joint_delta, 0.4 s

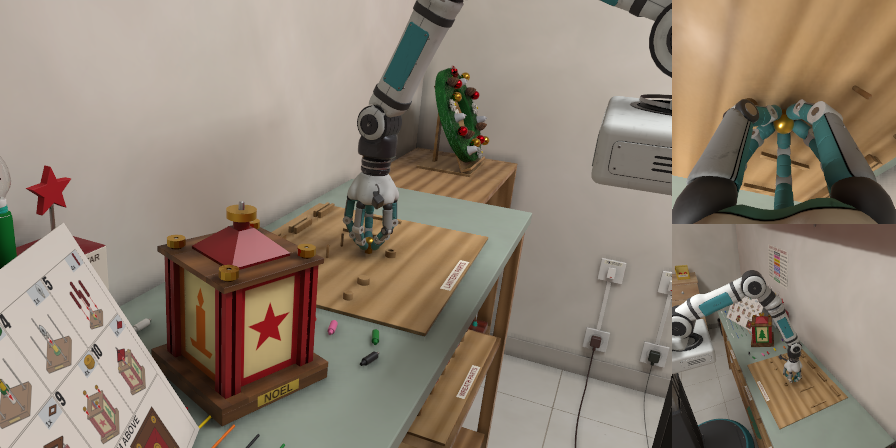R joints 12 60 96 0 24 16, 574 -113 36, 0 0 -100, 88 -48 0, 21, tips 0 -18 147, 18 -5 147, 11 15 147, -11 16 147, -18 -6 147. Torso joints 830. Base. Camera 155 1086 526, 36 -87 -34, -91 -40 6

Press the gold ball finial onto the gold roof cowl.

R477434544500522523483t500515491i479506486m487482487r513482487l520507487 B500500500
